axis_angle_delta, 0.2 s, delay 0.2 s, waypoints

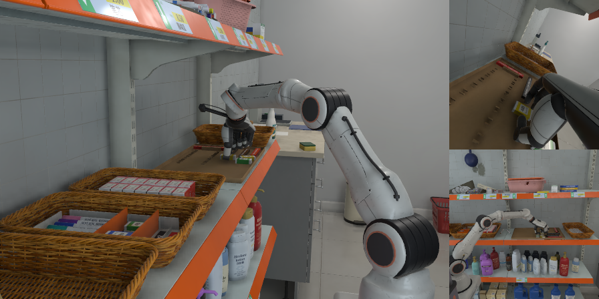R 573 -642 11, 14 -13 -98, 1 -99 14, 19, tips 24 38 155, 24 95 157, 9 62 106, -14 57 93, -30 55 84. Base. Camera 223 937 357, 22 -96 -19, -97 -23 1

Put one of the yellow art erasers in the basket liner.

position: 0.0 0.0 -0.3; gripper: 1.9; thumb: 0.0 0.0 0.0; index: 0.0 0.0 0.0; middle: 0.0 0.0 0.0; ring: 0.0 0.0 0.0; little: 0.0 0.0 0.0
base: 0.0 0.0 0.0
